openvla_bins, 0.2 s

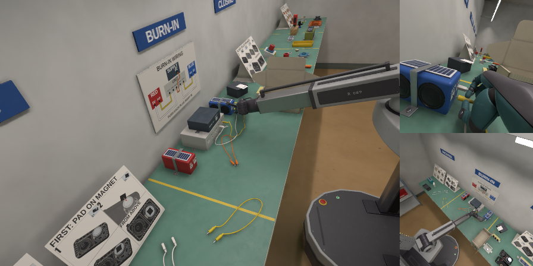R 241 -150 1439, -18 42 89, 45 -77 45, 0, tips 18 37 105, 20 56 103, 7 33 70, -8 29 64, -17 31 57. Base. Camera 785, -15 -80 -58

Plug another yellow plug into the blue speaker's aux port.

126 128 129 128 128 128 0 128 128 128 128 128 128 128 128 128 128 128 128 128 128 128 128 128 128
